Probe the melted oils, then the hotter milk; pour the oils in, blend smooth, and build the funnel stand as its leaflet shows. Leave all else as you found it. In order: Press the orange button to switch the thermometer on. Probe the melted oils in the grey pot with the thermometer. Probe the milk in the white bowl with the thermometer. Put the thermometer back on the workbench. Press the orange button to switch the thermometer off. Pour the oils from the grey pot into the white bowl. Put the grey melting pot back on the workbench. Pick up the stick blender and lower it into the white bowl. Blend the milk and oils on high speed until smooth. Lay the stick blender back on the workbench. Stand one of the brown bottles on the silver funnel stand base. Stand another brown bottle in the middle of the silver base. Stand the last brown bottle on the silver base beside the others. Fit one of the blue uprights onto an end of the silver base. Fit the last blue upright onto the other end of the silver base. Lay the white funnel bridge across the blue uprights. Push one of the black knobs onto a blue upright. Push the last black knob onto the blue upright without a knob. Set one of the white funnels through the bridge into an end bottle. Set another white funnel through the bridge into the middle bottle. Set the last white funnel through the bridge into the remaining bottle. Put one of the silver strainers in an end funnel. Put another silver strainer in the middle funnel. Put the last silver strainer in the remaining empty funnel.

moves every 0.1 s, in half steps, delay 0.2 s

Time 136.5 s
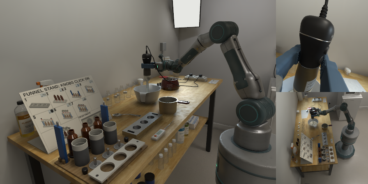C517 R510549598417500556556499583053e606498493

hold
hold
hold
hold
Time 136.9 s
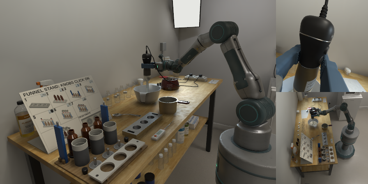C517 R510549598417500556556499583053e606498493

hold
hold
hold
hold
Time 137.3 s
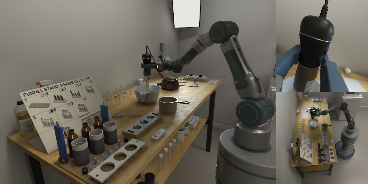C517 R510549598417500556556499583053e606498493

hold
hold
hold
hold
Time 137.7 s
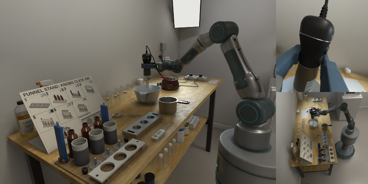C517 R510549598417500556556499583053e606498493

hold
hold
hold
hold
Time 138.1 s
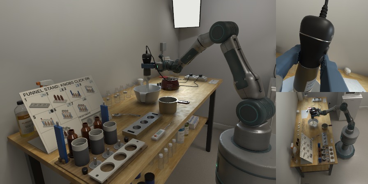C517 R510549598417500556556499583053e606498493

hold
hold
hold
hold
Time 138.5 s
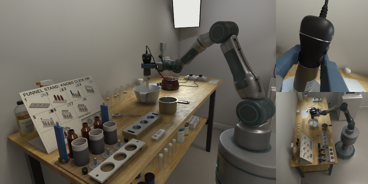C517 R510549598417500556556499583053e606498493

hold
hold
hold
hold
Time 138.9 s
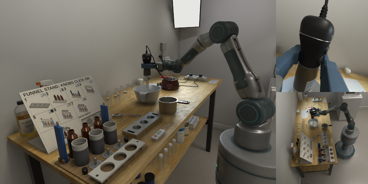C517 R510549598417500556556499583053e606498493

hold
hold
hold
hold
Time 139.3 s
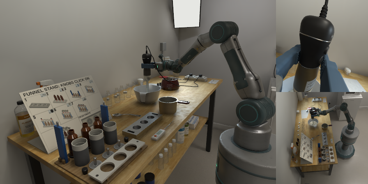C517 R510549598417500556556499583053e606498493

hold
hold
hold
hold
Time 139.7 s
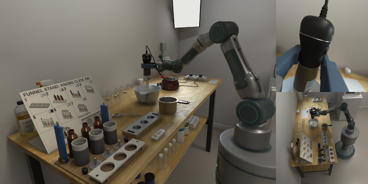C517 R510549598417500556556499583053e606498493

hold
hold
hold
hold
